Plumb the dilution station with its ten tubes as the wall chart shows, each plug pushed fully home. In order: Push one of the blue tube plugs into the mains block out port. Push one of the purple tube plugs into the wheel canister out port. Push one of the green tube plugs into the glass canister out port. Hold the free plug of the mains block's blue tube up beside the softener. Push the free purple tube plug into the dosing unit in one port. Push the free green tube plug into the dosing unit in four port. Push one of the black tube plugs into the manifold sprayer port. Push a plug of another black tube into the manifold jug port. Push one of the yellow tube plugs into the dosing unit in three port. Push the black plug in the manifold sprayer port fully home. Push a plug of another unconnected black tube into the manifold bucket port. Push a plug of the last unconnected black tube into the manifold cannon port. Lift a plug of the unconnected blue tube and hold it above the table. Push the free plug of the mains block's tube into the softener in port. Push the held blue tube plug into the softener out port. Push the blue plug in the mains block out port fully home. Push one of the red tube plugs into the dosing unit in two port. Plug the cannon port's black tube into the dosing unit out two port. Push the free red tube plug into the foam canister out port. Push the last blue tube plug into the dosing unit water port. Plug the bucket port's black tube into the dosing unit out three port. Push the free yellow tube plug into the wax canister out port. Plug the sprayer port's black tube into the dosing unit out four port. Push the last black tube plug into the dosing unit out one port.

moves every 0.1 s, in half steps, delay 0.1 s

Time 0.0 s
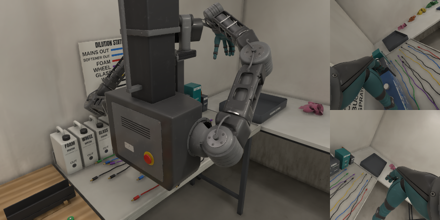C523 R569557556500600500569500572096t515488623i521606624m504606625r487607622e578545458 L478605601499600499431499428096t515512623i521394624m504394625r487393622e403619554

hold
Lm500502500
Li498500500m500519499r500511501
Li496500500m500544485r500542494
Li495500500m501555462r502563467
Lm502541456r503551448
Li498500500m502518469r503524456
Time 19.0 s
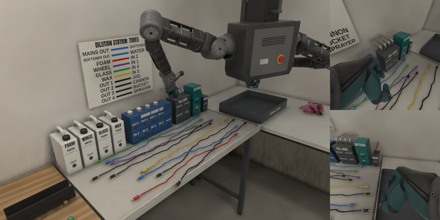C523 R647637663472589464450519585010t518529606i517565608m506543574r490540566e746579610 L518634603546589498534481408010t517471607i518435608m506457574r490460566e488518525

B513454549
B510458546
B507462543
B505465539
B504469535
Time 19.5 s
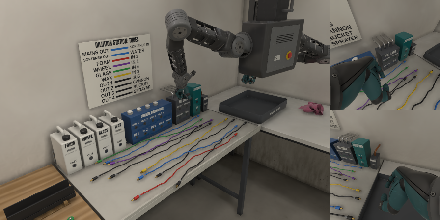C523 R647637687480589459434519573010t518529606i517565608m506543574r490540566e755579649 L533634601546589508551481416010t517471607i518435608m506457574r490460566e516518519

L500500500 B503473531
B502477527
B501481523
B500485519
B500489514
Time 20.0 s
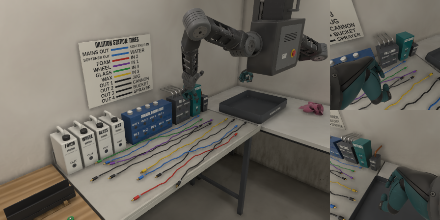C523 R646637697484589457427519565010t518529606i517565608m506543574r490540566e757579671 L542634599545589513560481423010t517471607i518435608m506457574r490460566e534518516

B501492509
B500496504
hold
hold
hold
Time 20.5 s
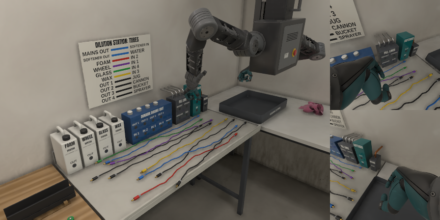C523 R646637699486589457425519563010t518529606i517565608m506543574r490540566e757579677 L544634598544589514563480424010t517471607i518435608m506457574r490460566e539518515

hold
hold
hold
L500502502
L504510514500496502500
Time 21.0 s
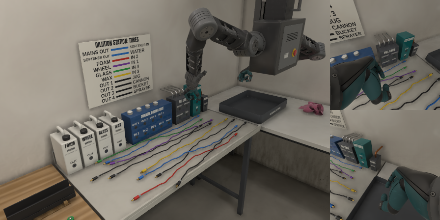C523 R645637699485589457425519563010t518529606i517565608m506543574r490540566e757579677 L544634598544589514563480424010t517471607i518435608m506457574r490460566e539518515

L507522529500490502500
L512538549500482504500
L513550563501476506500
L516558573503472506500
L517560577503470506500
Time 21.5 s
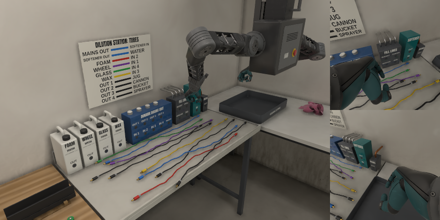C523 R645637699485589457425519563010t518529606i517565608m506543574r490540566e757579677 L546640606541589518570482430010t517471607i518435608m506457574r490460566e537540510

L519562578501470508500
L519562580501470508500
L519564580501470508500
L519564578501472508500
L519564578503472508500
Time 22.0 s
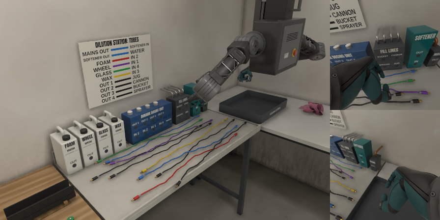C523 R645637699486589457425519563010t518529606i517565608m506543574r490540566e757579677 L550658629528591529587488453010t517471607i517435608m506457574r490460566e547590515

L521564578503470506500e564608583
L521564580501470506500e564592589
L519562580501472508500e567578595
L521564580501472508500e567564597
L521566576501472506500
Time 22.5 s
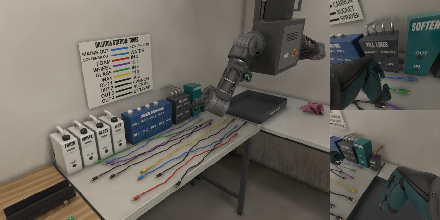C523 R645637699486589457425519563010t518529606i517565608m506543574r490540566e757579677 L555675651514592536597494477010t517471607i517435608m506457574r490460566e565618537

L518562570501474506500
L517556559501478506500
L513544543500484504500
L507532527500490504500
L504516514
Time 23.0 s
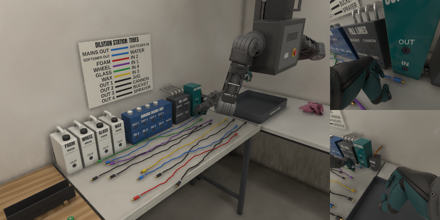C523 R646637699486589457425519563010t518529606i517565608m506543574r490540566e757579677 L559690668501592539600499498010t517471607i517435608m506457574r490460566e579627559

L502506504
hold
hold
hold
L501500506502492500500t500502499i500498500
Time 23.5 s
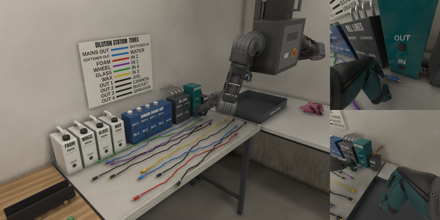C523 R645637699485589457425519563010t518529606i517565608m506543574r490540566e757579677 L560692670500592539600501500010t517471607i517435608m506457574r490460566e581628562

L500502514502484500500t499505500i499495500
L503502524500476498500
L501502530500470498500t499505500i499495500
L502502534502464500500t500505500i500495500
L502504536502462500500t500505500i500495500e525492576
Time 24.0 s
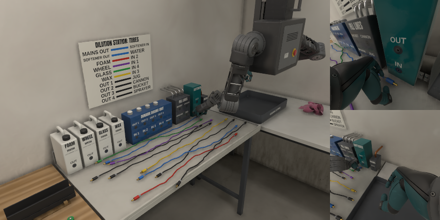C523 R645637699485589457425519563010t518529606i517565608m506543574r490540566e757579677 L559692675494592539599499516018t516476607i517430608m506457574r490460566e586628571

L504504534500464500500t499505500i499495500e511484577
L502504532500470500500e500480572
L502514522500480500500t500502500e492482553
L503526510e486486534
L500526500500502500500e481494508
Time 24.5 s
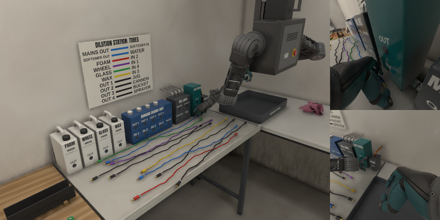C523 R645637699485589457425519563010t518529606i517565608m506543574r490540566e757579677 L559695683483591537590499544028t516483607i516423608m506457574r490460566e588624589

L499518494500512500500t500499500i500501500e479500488
L499510490500522500500t500497499i500503499m500500499r500500499
L501506488500530500500t500494499i501506498m500500497r500500497
L502506486500532500500t501491498i502509497m500500497
L502504486500532500500i501507498m500500497r500500497
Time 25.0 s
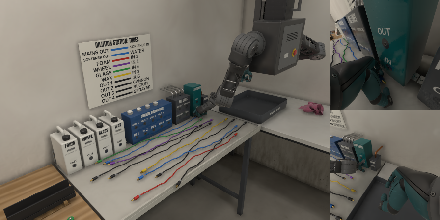C523 R645637699485589457425519563010t518529606i517565608m506543574r490540566e757579677 L560698681488591539596500528022t516479606i517427607m506457572r490460564e583625585

L505502487502532498500t501493499i501507499m500500497r500500497
L505500487502532498500t500505502i499497503m500500504r500500503
L503500488500532500500i499495503m500501504
L503500488500532502500t500505501m500499506e464494464
L501500490502532500500t500501500i499497501
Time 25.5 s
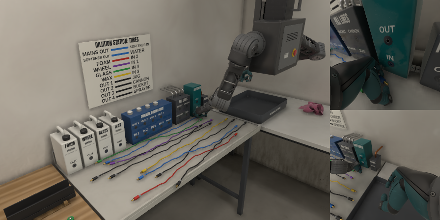C523 R645637699485589457425519563010t518529606i517565608m506543574r490540566e757579677 L561698678500591541600500500020t517478606i517429608m506458573r490460565e576626574

L499500490502530500500t500499500i499500500
L497500492500530500500t500497499i501504498m500500499
L499500494500532500500t500493498i501509496m500500497r500500497
L496498496500532500500t501488496i502513494
L496498496502532500500t501487497i502512496m500500497r500500497
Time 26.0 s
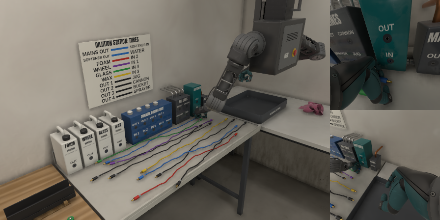C523 R645637699485589457425519563010t518529606i517565608m506543574r490540566e757579677 L562698675511591539596500472014t517474605i518434606m506456573r490460564e567623566

L496498498502530500500t501490497i501509498m500500497r500500497
L496498496500530502500t500495499i500504500m500500497
L496498496500532502500t500498500i500502501m500500497r500500497e459478491
L496498498500532500500t500498500
L494498499500530500500t500500501i500500501m500501500r500499500
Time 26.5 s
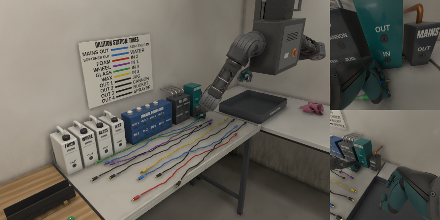C523 R646637699485589457425519563010t518529606i517565608m506543574r490540566e757579677 L561698674520591535584502446003t518467605i519441605m506456569r490460560e559619561

L496500498500528500500t500503502i499496502m500501503r500500504
L496506500500522500500t500505502i499494502m500500505r500501506
L496510502500512498500t500505501i499493502m500499505r500501505
L496510504500506498500i499493501m500500502r500500503
L494508505t499495500i500503501m500499503
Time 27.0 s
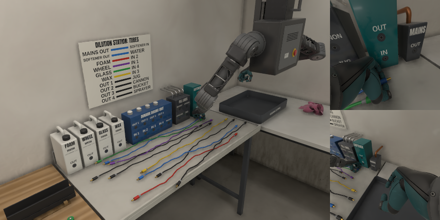C523 R646637699485589456425519563010t518529606i517565608m506543574r490540566e757579677 L562699672527591531573502432008t518471606i518439607m507457571r490460565e552615561

Lt499496500
Lt499496500i500504500
Lt499500500i500501500
Lt500493497i501507496m499500501r500500499
Lt501485493i503514491m500500498r500500497
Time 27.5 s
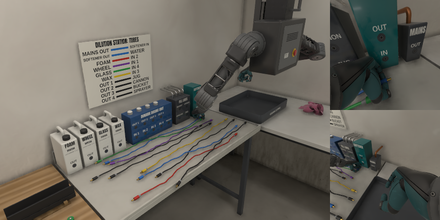C523 R645637699485589457425519563010t518529606i517565608m506543574r490540566e757579677 L561699673527591531573502431003t518468606i518442608m507456572r490460566e552615561

L500504500t502480488i504518486m500500497
L500486500i504517488m500500497r500500497
L500464502498498500500t502480488i504519487m500500497r500500497
L502450504500494498500t502482491i504518489m500500497
L507450505500488496500t502487494i503514492m500500497r500500497e491492493
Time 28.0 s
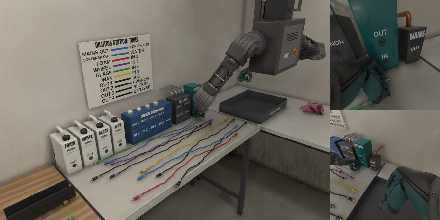C523 R645637699485589457425519563010t518529606i517565608m506543574r490540566e757579677 L561694673527591530573501432000t518465605i519443608m507456568r490460561e551614560

L515460508499476494500t501491496i502511494m500500497r500499497e506504501
L520468514499466492500t501492496i502510495m500500497
L526478515499462490500t501490495i502511494r500499497
L526482515499462490500t502488494i503513492m500499498r500499498
L524490515499462490500t502487493i503514491
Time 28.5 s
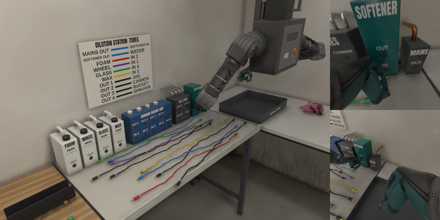C523 R645637699485589457425519563010t518529606i517565608m506543574r490540566e757579677 L565685676524590537588495453001t517466606i518443608m507456563r490459557e554616560

L524496515499462490500r500499499
L524500513499462490500t503485492i503515490r500499499e544522531
L524502513499462490500t503484491i503516489e542518534
L526502513499462490500i503516490
L526502515497462490500
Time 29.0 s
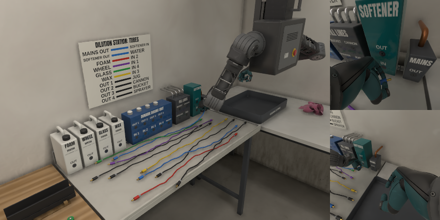C523 R645637699485589457425519563010t518529606i517565608m506543574r490540566e757579677 L571684680518588544598486486001t517465606i519443608m507455562r490457556e565622567

L526502515497462490500
L524502515499462490500t504483490i504516489
L524500515499462490500
L524500515499462492500
L526502517499462492500e543500545
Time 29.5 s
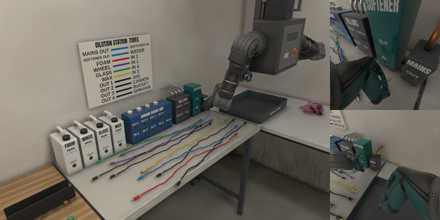C523 R645637699486589457425519563010t518529606i517565608m506543574r490540566e757579677 L577684684510587548595477521001t517465606i519443608m507455562r490457555e579626577

L526502515497462490500e537496546
L524500515497462490500e524490550
L526500517499462490500e510484553
L526504517499462490500e502480556
L524508517499464490500e502476556
